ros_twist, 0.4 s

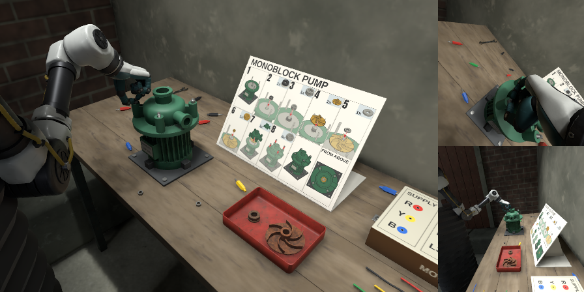R 502 -302 192, -1 -8 -100, 80 -60 4, 2, tips 18 35 105, 19 60 108, 7 43 64, -10 41 58, -22 40 52. Base. Camera -315 -439 592, 82 -9 -57, -12 -99 -1

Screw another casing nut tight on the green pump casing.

twist: {linear: {x: 0.003, y: 0.001, z: -0.002}, angular: {x: 0.03, y: 0.18, z: 2.01}}
gripper: {position: 0.008}
thumb: {thumb_x: 0.000, thumb_y: -0.007, thumb_z: 0.001}
index: {index_x: 0.001, index_y: 0.005, index_z: 0.000}
middle: {middle_x: 0.000, middle_y: 0.000, middle_z: 0.012}
ring: {ring_x: 0.000, ring_y: -0.003, ring_z: 0.010}
little: {little_x: 0.000, little_y: -0.003, little_z: 0.011}
cmd_vel: {linear: {x: 0.000, y: 0.000}, angular: {z: 0.000}}
